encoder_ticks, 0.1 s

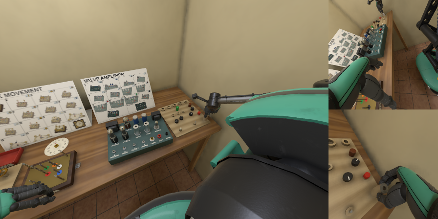R joints 84 101 -116 108 36 -59 104, 312 -590 69, 1 0 -100, 34 -94 0, 20, tips 16 31 123, 24 65 125, 5 65 124, -10 40 62, -21 40 56. L joints 100 92 -116 128 108 -50 -52, 316 242 163, 0 0 -100, -26 97 0, 96, tips 15 12 123, 21 -106 124, 4 -106 125, -13 -107 122, -28 -104 102. Torso joints 384. Base. Head -37 42. Camera 75 -51 589, 58 -45 -68, -60 -80 1
2999,3199,731,3279,2459,1378,3228,20,16,31,123,24,65,125,5,65,124,-10,40,62,-21,40,56,3183,3100,729,3501,3281,1478,1454,96,15,12,123,21,-106,124,4,-106,125,-13,-107,122,-28,-104,102,384,0,0,2048,1628,2526

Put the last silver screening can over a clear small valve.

3008,3204,762,3329,2472,1317,3224,4,20,64,108,21,45,118,5,47,117,-10,40,59,-20,41,54,3183,3100,729,3500,3282,1478,1453,96,15,12,123,21,-106,124,4,-106,125,-13,-107,122,-28,-104,102,384,0,0,2048,1628,2525
